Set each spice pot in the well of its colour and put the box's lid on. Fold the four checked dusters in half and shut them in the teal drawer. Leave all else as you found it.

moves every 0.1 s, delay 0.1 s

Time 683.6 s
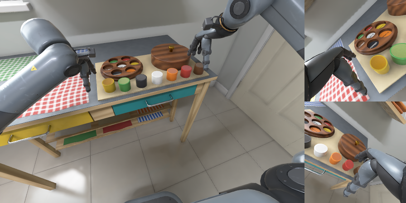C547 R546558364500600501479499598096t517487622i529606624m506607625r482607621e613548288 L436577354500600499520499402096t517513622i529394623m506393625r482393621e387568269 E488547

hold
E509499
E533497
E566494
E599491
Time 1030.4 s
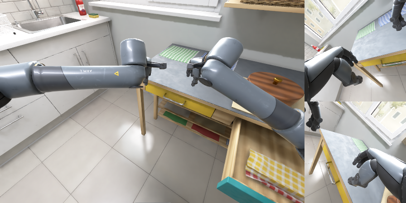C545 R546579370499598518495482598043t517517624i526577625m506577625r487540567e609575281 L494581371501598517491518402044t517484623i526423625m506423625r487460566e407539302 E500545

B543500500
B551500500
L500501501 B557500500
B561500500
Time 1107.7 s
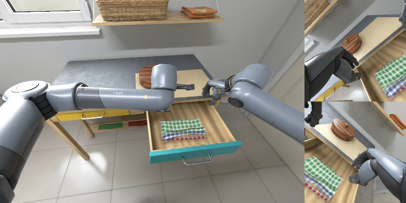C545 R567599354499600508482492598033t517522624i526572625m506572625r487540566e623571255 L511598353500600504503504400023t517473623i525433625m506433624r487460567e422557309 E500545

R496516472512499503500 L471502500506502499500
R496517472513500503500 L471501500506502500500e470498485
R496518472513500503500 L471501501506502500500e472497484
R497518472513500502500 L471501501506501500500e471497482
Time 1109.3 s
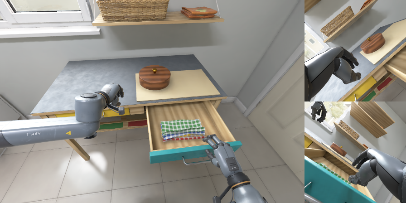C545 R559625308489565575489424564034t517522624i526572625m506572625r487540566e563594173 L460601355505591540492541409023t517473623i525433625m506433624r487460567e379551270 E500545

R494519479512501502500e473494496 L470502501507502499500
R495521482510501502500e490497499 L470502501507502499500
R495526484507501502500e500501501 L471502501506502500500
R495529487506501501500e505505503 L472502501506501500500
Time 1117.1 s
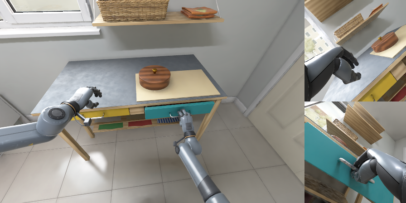C545 R545651377489534594497406534000t515538622i524551624m506553623r487542558e561624243 L434603357509582557488558419023t517473623i525433625m506433624r487460567e373540249 E500545

hold
Rt503516495i499493497r500501498
hold
R500498501r500500499
R499498504t503516494
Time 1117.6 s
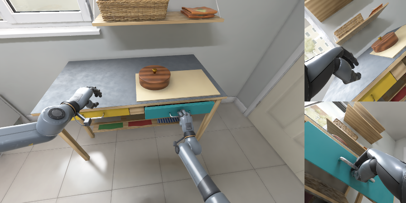C545 R545652377490534593497406534000t515541622i524550624m506550622r486543557e561624243 L434603357509582557488558419023t517473623i525433625m506433624r487460567e373540249 E500545

R499497506t503517494i499492497
R499497506
R499497506
R499497506
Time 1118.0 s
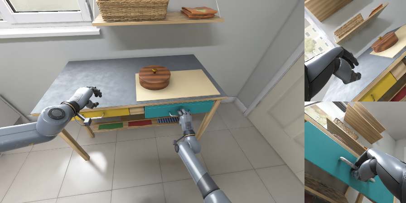C545 R545652379490534593497406534000t515541622i524549624m506550622r486543557e561624245 L434603357509582557488558419023t517473623i525433625m506433624r487460567e373540249 E500545

R499497506
R499497506
R499497506
R499497506
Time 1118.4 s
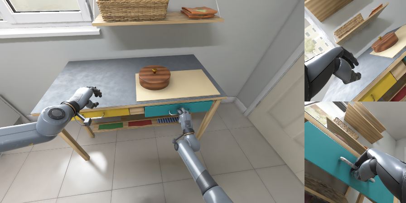C545 R545652381490534593497406534000t515541622i524549624m506550622r486543557e560624248 L434603357509582557488558419023t517473623i525433625m506433624r487460567e373540249 E500545

R499497505
R499497505
R499497506
R499497506
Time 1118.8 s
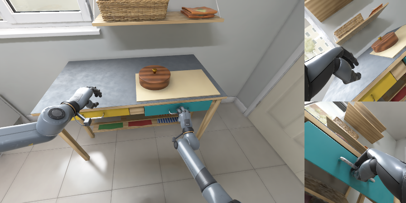C545 R544652383490534593497406534000t515541622i524549624m506550622r486543557e560623250 L434603357509582557488558419023t517473623i525433625m506433624r487460567e373540249 E500545

R499498506
R499498506
R499497506
R499497506
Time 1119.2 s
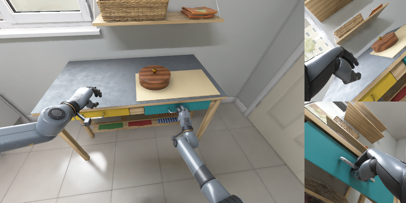C545 R544652386490534594497406534000t515541622i524549624m506550622r486543557e560622253 L434603357509582557488558419023t517473623i525433625m506433624r487460567e373540249 E500545

R499498506
R499497506
R499497506
R499498506
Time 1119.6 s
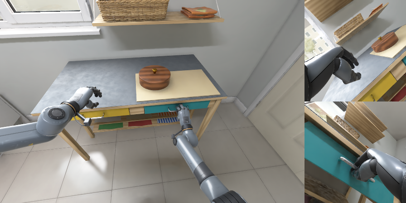C545 R544652388490534593497406534000t515541622i524549624m506550622r486543557e559622256 L434603357509582557488558419023t517473623i525433625m506433624r487460567e373540249 E500545

R499497506
R500499500500500500500
R500499499
hold
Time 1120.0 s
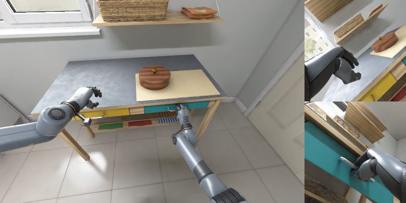C545 R544652389490533594497406533000t515541622i524549624m506550622r486543557e559621257 L434603357509582557488558419023t517473623i525433625m506433624r487460567e373540249 E500545

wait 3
R500498500
R500498499t503513495i500495498m500499499r500500501
R500499498t502501499i501506500m500507501r500499504
R500500498t502488501i501514501m500513502r500498508
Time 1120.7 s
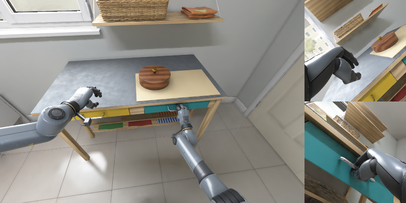C545 R544652389490534594497406533000t515541622i524550624m506550623r486543557e559621257 L434603357509582557488558419023t517473623i525433625m506433624r487460567e373540249 E500545

R500500497t501485502i502517501m500514502r500500507
Rt501484501i501515501m500514501r500499505
R500499498t500492500i501512500m500512501r500499503
R500497498t500498500i501510501m500511501
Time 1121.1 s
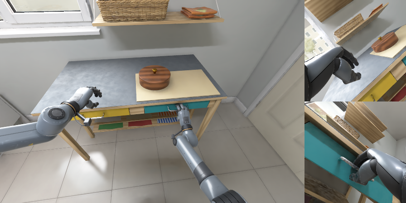C545 R544653388490534594497406534021t517526624i525564624m506562623r487541565e559622256 L434603357509582557488558419023t517473623i525433625m506433624r487460567e373540249 E500545

R500496498m500510501
R501497497m500509501
R501496495
R501495493i500497500
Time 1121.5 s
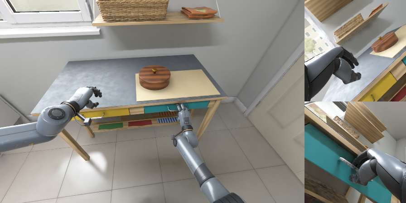C545 R544652386490534594497406533029t517525624i526573625m506569624r487540567e560622254 L434603357509582557488558419023t517473623i525433625m506433624r487460567e373540249 E500545

R501495490i500496500m500506502
R502495487
R502495484i500498500m500503501
R502495484m500497500
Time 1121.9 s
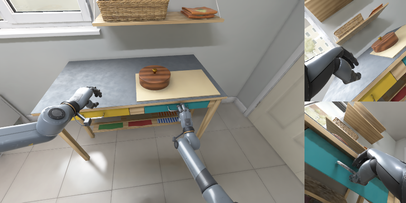C545 R545649382490534594497406533029t517526624i526569625m506574626r487540567e560623249 L434603357509582557488558419023t517473623i525433625m506433624r487460567e373540249 E500545

R502495485m500494499
R501497491
hold
hold
